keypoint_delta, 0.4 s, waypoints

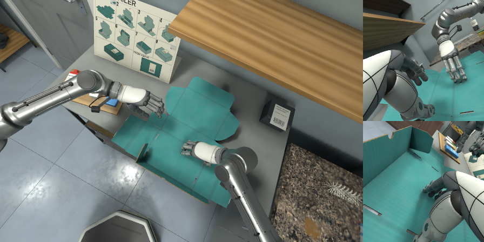R 149 721 144, -1 100 2, -87 -2 49, 104, tips 9 -10 133, 25 113 135, 7 113 136, -11 113 132. L -41 623 294, 54 83 -17, -82 56 10, 49, tips 13 -18 134, 25 -83 135, 6 -83 135, -11 -84 131. Base. Camera 738, 11 91 40, 99 -12 0

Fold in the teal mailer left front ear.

R496513501508493492507505490t500500500i500500500m502497501r500500499 L487536550525495538524478556t500500500i500500500m500500500r500500500 B500500500
